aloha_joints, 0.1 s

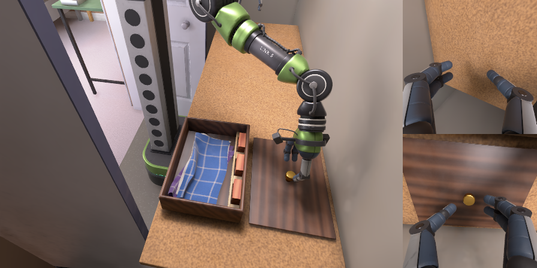R joints 33 20 57 -36 -53 -117, 501 -558 895, 0 0 -100, -18 98 0, 50, tips 0 -34 145, 12 33 146, -12 33 147. L joints 33 -22 117 -8 -107 -34, 317 351 974, 43 0 -90, -90 0 -43, 63, tips 0 40 146, 12 -40 147, -12 -39 146. Torso joints 833. Base. Camera 324 -982 1451, -14 66 -74, 98 20 0
[0.572, -0.379, 2.040, -0.145, -1.869, -0.599, 0.50, 0.000, 0.040, 0.146, 0.012, -0.040, 0.147, -0.012, -0.039, 0.146, 0.581, 0.347, 0.993, -0.626, -0.922, -2.050, 0.40, 0.000, -0.034, 0.145, 0.012, 0.033, 0.146, -0.012, 0.033, 0.147, 0.833, 0.000, 0.000, 0.000]

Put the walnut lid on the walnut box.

[0.572, -0.379, 2.040, -0.145, -1.869, -0.599, 0.50, 0.000, 0.040, 0.145, 0.012, -0.040, 0.147, -0.012, -0.039, 0.146, 0.579, 0.354, 0.971, -0.633, -0.908, -2.035, 0.40, 0.000, -0.034, 0.145, 0.012, 0.033, 0.147, -0.012, 0.033, 0.147, 0.833, 0.000, 0.000, 0.000]
